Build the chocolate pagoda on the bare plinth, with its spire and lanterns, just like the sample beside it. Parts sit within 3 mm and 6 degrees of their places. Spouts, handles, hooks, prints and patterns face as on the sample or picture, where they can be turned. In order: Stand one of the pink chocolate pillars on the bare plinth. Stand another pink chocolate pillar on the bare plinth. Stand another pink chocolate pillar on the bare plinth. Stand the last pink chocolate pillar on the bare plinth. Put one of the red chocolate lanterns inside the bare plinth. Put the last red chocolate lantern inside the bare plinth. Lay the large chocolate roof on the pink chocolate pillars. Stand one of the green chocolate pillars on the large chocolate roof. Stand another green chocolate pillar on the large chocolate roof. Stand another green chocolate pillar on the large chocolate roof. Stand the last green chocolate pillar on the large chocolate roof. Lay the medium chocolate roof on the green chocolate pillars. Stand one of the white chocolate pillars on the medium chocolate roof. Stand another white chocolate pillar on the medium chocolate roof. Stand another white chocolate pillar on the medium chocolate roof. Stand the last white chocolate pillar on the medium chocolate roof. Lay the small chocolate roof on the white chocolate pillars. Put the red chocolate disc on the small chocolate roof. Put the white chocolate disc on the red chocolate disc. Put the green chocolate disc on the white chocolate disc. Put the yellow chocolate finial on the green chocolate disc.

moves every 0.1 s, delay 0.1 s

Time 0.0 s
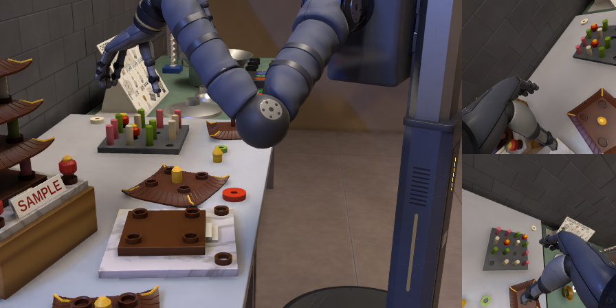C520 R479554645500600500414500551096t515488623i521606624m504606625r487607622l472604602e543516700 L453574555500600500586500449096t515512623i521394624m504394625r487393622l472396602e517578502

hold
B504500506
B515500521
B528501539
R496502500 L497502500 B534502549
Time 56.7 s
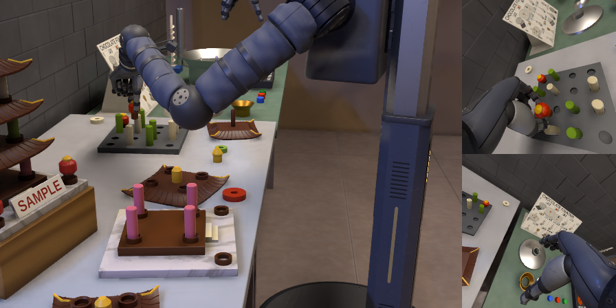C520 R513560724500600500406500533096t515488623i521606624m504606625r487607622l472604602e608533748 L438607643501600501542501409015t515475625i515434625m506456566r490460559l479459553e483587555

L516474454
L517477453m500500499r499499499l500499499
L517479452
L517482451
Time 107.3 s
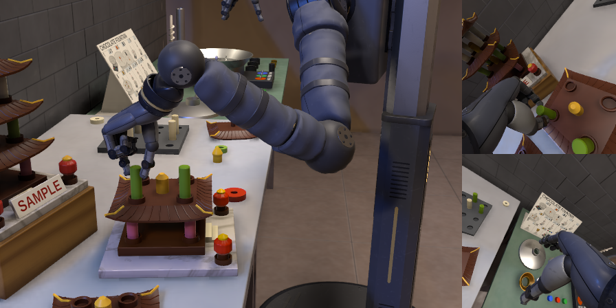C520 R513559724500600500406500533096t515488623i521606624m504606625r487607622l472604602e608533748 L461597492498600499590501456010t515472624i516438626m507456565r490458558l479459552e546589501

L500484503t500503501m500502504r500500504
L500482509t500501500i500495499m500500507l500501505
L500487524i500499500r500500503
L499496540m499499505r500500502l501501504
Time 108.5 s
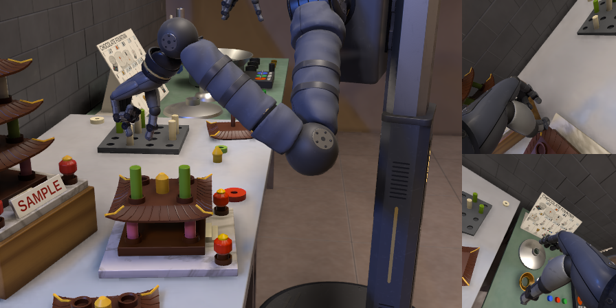C520 R513559724500600500406500533096t515488623i521606624m504606625r487607622l472604602e608533748 L457594538499600499588500452018t515476624i515429625m506457574r490459565l478461559e538591503

L490507555501506500500
L489507555501506500500
L488507555501507500500
L488507554501507500500e463504522
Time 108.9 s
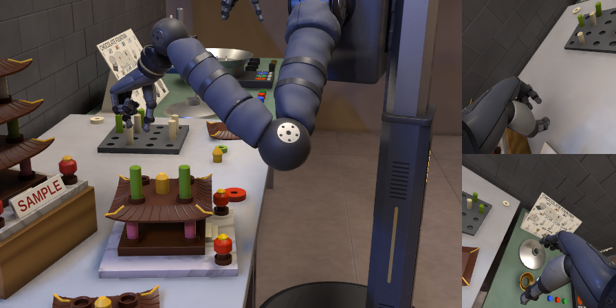C520 R513559724500600500406500533096t515488623i521606624m504606625r487607622l472604602e608533748 L453597561499600499584500445018t515476624i515429625m506457574r490460566l478461560e525589505

L488507554501507500500e464509529
L487507555501506500500e465510535
L487506555501506500500e468510539
L486506555501505499500
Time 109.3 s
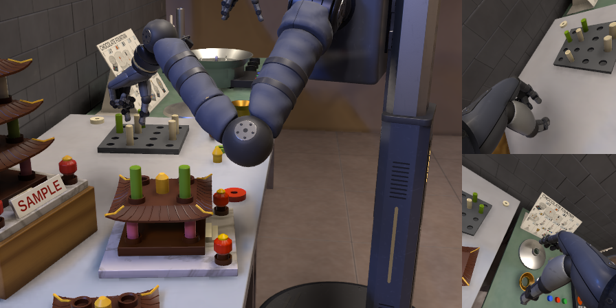C520 R513560724500600500406500533096t515488623i521606624m504606625r487607622l472604602e608533748 L447600585500600499578500437018t515476624i515429625m506457574r490460566l478461560e509592516

L486507555501505500500
L486506554501504500500
L486506554
L485506554
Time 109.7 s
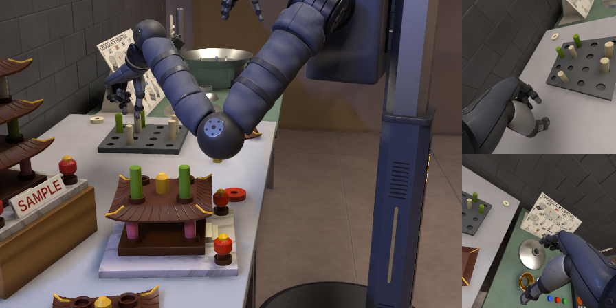C520 R513559724500600500406500533096t515488623i521606624m504606625r487607622l472604602e607533748 L442602605500600500573500432018t515476624i515429625m506457574r490460566l478461560e497595534

L484506554
L484506554
L484507553
L484508553
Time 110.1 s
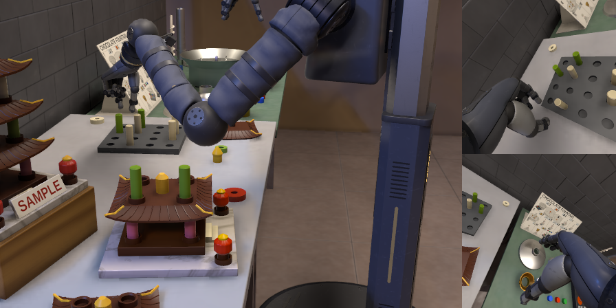C520 R513560724500600500406500533096t515488623i521606624m504606625r487607622l472604602e607533748 L435605631501600500573499431018t515476624i515429625m506457574r490460566l478461560e489594555

L484508552
L484509550e489482537
L485510543e490482530
L487510533
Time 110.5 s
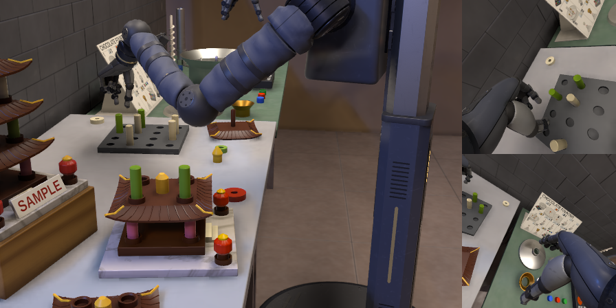C520 R513559724500600500406500533096t515488623i521606624m504606625r487607622l472604602e608533748 L428609654501600500573499431018t515476624i515429625m506457574r490460566l478461560e484588573

L492511522
L496510513
L498507505
hold
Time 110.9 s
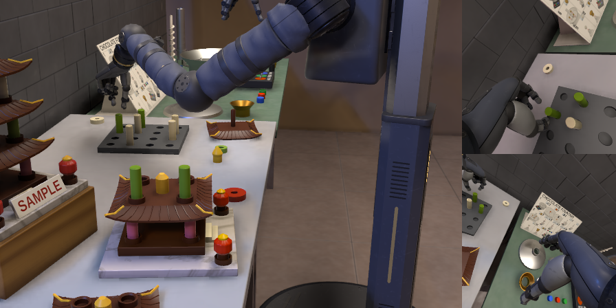C520 R513560724500600500406500533096t515488623i521606624m504606625r487607622l472604602e608533748 L424613664501600500573499431018t515476624i515429625m506457574r490460566l478461560e483584582

hold
hold
L499505499
L499511499
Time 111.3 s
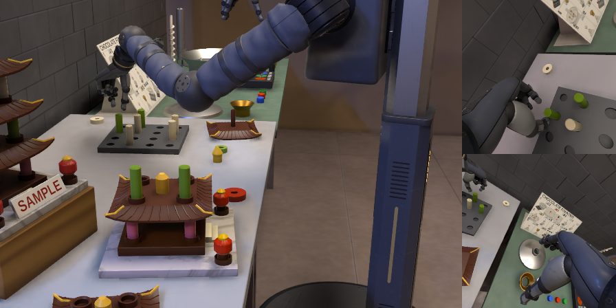C520 R513560724500600500406500533096t515488623i521606624m504606625r487607622l472604602e608533748 L424613665501600500573500431018t515476624i515429625m506457574r490460566l478461560e483584582

L499516499
L499517500
L500515500
L500511500
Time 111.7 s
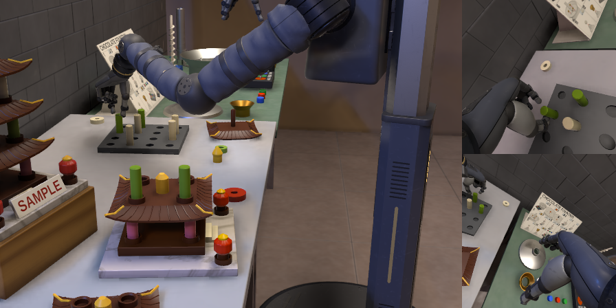C520 R513560724500600500406500533096t515488623i521606624m504606625r487607622l472604602e608533748 L423619664501600500573500432018t515476624i515429625m506457574r490460566l478461560e485586582

L500507500
hold
hold
hold
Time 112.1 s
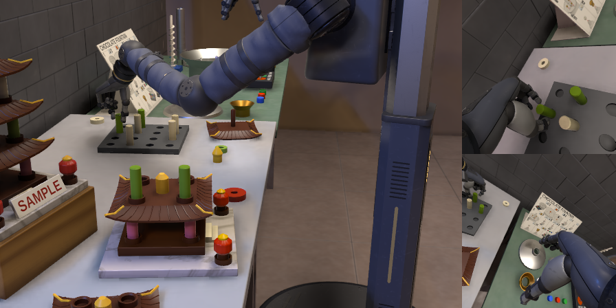C520 R513560724500600500406500533096t515488623i521606624m504606625r487607622l472604602e608533748 L423623664501600500573500432018t515476624i515429625m506457574r490460566l478461560e485587582

Lt500496500i500504500
hold
Lt500496500i500505500
Lt500496500i500505500
Li500505500
Lt499497500i500505500
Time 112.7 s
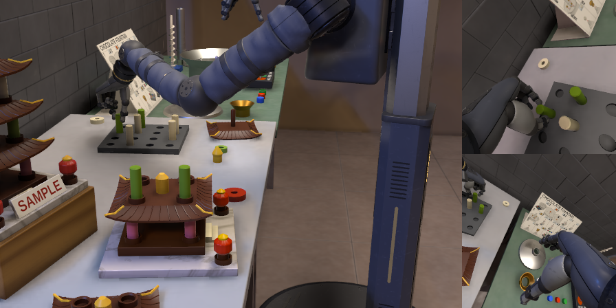C520 R513560724500600500406500533096t515488623i521606624m504606625r487607622l472604602e608533748 L423623664501600501573500432012t516472624i515434625m506457574r490460566l478461560e485587582

Lt499497500i500505500
Lt499500500i500501500
Lt501496499i501505499m500500499r500500499l500500499
Lt501494498i501506498m500500497r500500497l501500497
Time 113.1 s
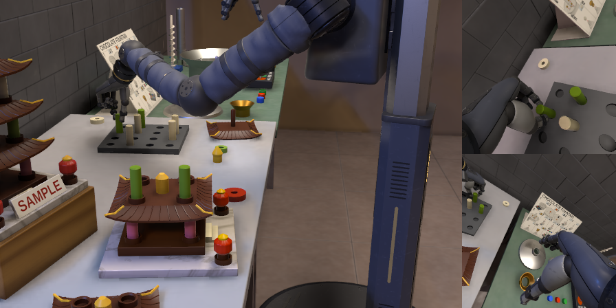C520 R513560724500600500406500533096t515488623i521606624m504606625r487607622l472604602e608533748 L423623664501600501573500432008t515470625i515438626m506457574r490460566l478461560e485587582

L500497500t501492498i501507498
L501492500i501507498m500500497r500500497l501499497
L500485499m500500497r500500497l501499497
L500481497m500500497
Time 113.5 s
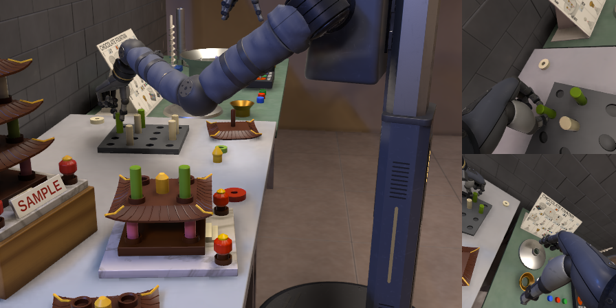C520 R513560724500600500406500533096t515488623i521606624m504606625r487607622l472604602e608533748 L423621665500600501573500432006t515469624i516439625m506456571r490460563l479461557e485587582

L501477489m500500497r500500497l500500498
L503473478m500500497l500499498
L505472466500499500500m500500497r500499498
L507473458
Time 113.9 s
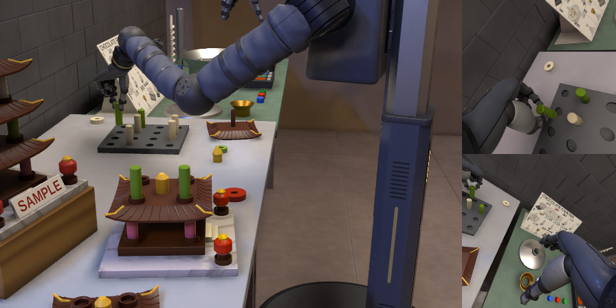C520 R513560724500600500406500533096t515488623i521606624m504606625r487607622l472604602e608533748 L423613661500600501573500432006t515469624i516439625m506456568r490460560l479460554e483586578

L508477452500499500500m500499498r500499499l500499499
L509480450
L510483449500499499500
L511484449499498499500t501492498r500499499
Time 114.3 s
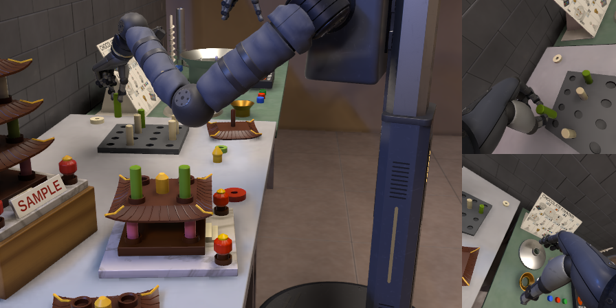C520 R513560724500600500406500533096t515488623i521606624m504606625r487607622l472604602e608533748 L427601641499600501574501433007t515469624i516439625m506455565r490459558l479459552e483588563

L512485448
L512487448500499499500e509497455
L513489448500499499500
L514489448500498499500
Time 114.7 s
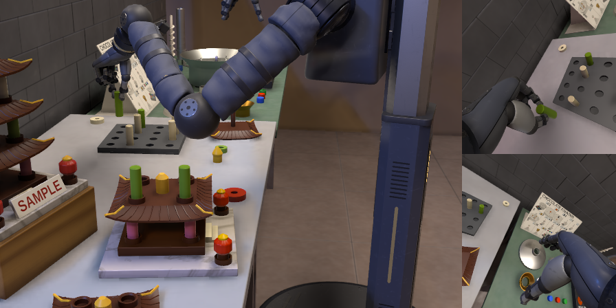C520 R513560724500600500406500533096t515488623i521606624m504606625r487607622l472604602e608533748 L432595619500600501575501434007t515469624i516439626m506455565r490458558l478459552e487589545

L515490448500498499500
L515491448499498500500
L516492448499497500500
L517492449500497499500
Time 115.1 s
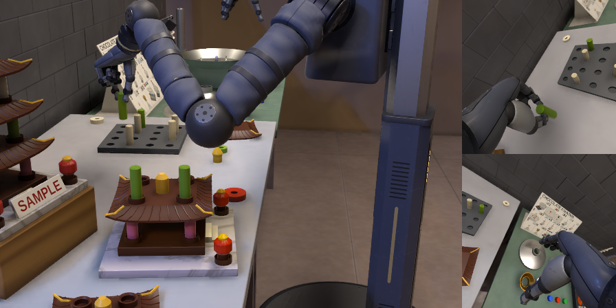C520 R513560724500600500406500533096t515488623i521606624m504606625r487607622l472604602e608533748 L439591597500600501577501437007t515469624i516439626m506455565r490458558l478459552e494586525

L518493449500497499500e531491460
L519494449500497499500e535493463
L520495450500496499500e538496468
L520495450499496499500e539502477
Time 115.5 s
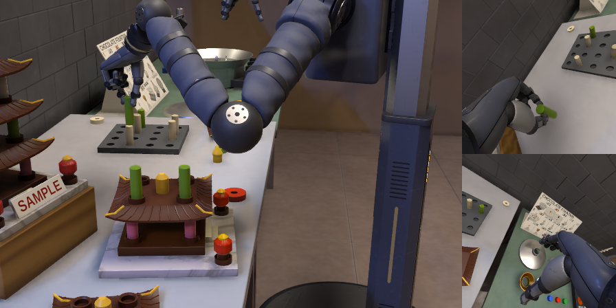C520 R513560724500600500406500533096t515488623i521606624m504606625r487607622l472604602e608533748 L447588575500600501580501440007t515469624i516439626m506455565r490458558l478459552e508583508

L521496450499496500500e540507486
L522498451500496500500
L524499451500496499500
L525499451500496499500
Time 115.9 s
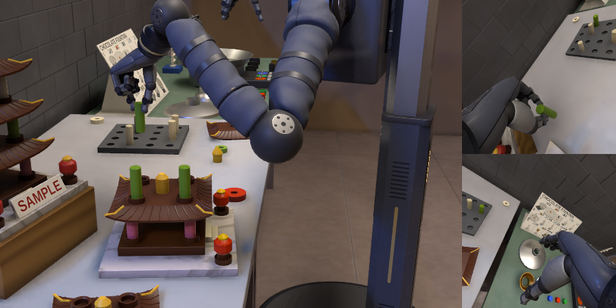C520 R513559724500600500406500533096t515488623i521606624m504606625r487607622l472604602e608533748 L456586554499600501583501445007t515469624i516439626m506455565r490458558l478459552e525586501

L526500451499496499500
L527502451499496499500t502493498e541504498
L528504453500497499500e543500497
L529506455500497499500e546496497
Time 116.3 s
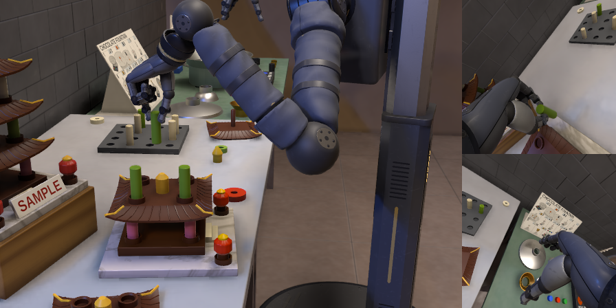C520 R513560724500600500406500533096t515488623i521606624m504606625r487607622l472604602e608533748 L467585534500600501586501449007t516469624i516439626m506455565r490458558l478459552e542590502

L528507461e540498501
L524508468
L518510478500499500500
L511511487
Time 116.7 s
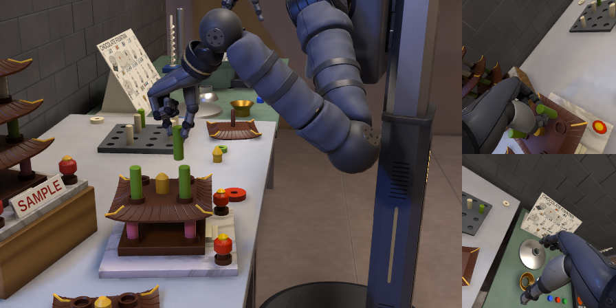C520 R513559723500600500406500533096t515488623i521606624m504606625r487607622l472604602e608533748 L478587519500600501588501452007t516469624i516439626m506455565r490458558l478459552e558590502

L506508494499499499500
L503504497
hold
hold
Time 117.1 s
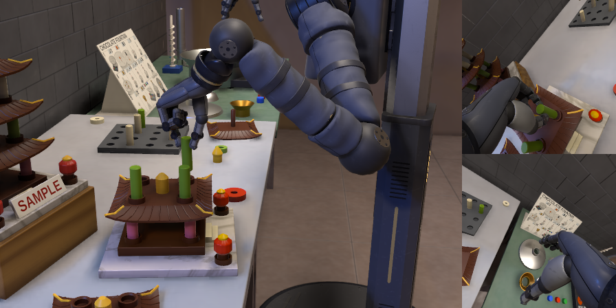C520 R513559724500600500406500533096t515488623i521606624m504606625r487607622l472604602e608533748 L482591514500600500588500453007t516469624i516439626m506455565r490458558l478459552e563592505

hold
L499502500500500501500
L499504500501500502500
L500506500501500502500
L500507500
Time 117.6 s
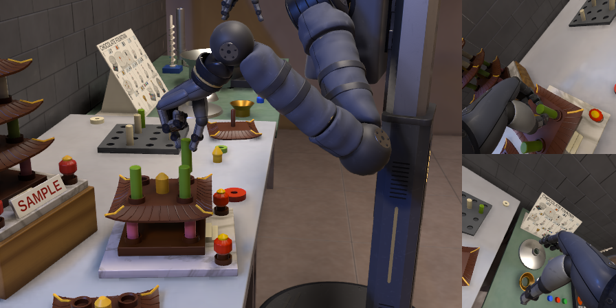C520 R513560724500600500406500533096t515488623i521606624m504606625r487607622l472604602e608533748 L482592513500600500588501453007t516469624i516439626m506455565r490458558l478459552e563593506

L500509500
L500510500
L500508500
L500506500
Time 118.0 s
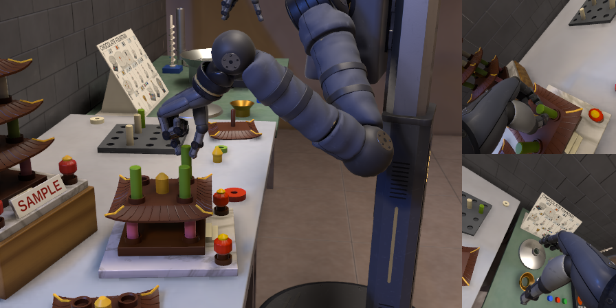C520 R513559724500600500406500533096t515488623i521606624m504606625r487607622l472604602e608533748 L482596514498600501588502453007t516469624i516439626m506455565r490458558l478459552e565594508

L500503500
L500501500
hold
Lt500493499i501508498
Lt500495499i501506498
L500501500t500498500i500502500
Lt500501500i500499500
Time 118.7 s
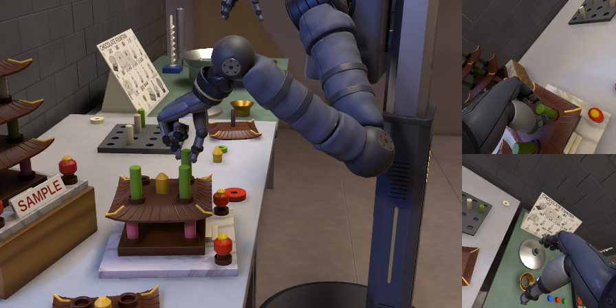C520 R513560724500600500406500533096t515488623i521606624m504606625r487607622l472604602e608533748 L482597514498600501588502453007t516469624i516439625m506455565r490458558l478459552e566595509

Lt500502500i500498500
L500499500t500503500i500497500
L500495500t500504500i499496500
L500489500t500506500i500493500m500500502r500501504l500501502
L499484502t499504500i499494500m500501507l501503503
